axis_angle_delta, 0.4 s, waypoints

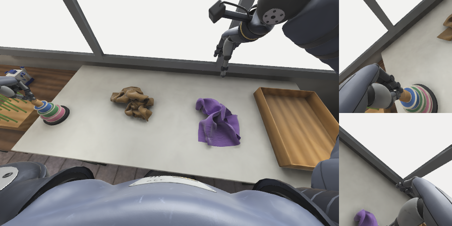R 502 -159 282, 0 0 -100, 100 0 0, 96, tips 15 -12 123, 21 106 124, 4 106 125, -13 107 122, -28 104 102. L 401 637 149, 0 0 -100, -100 7 0, 0, tips 14 -46 123, 23 -50 125, 4 -48 124, -10 -40 63, -21 -40 57. Base. Head 3 58. Camera 119 4 535, 53 3 -85, 6 -100 0

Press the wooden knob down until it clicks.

right position: 0.0 0.0 0.0
left position: 0.0 0.0 -2.0; rotation: -0.12 -0.12 -0.99 0.1; thumb: 0.1 -0.6 -0.3; index: -0.1 0.4 -0.2; middle: 0.1 0.2 -0.1; ring: 0.0 0.0 -0.3; little: 0.0 0.0 -0.3
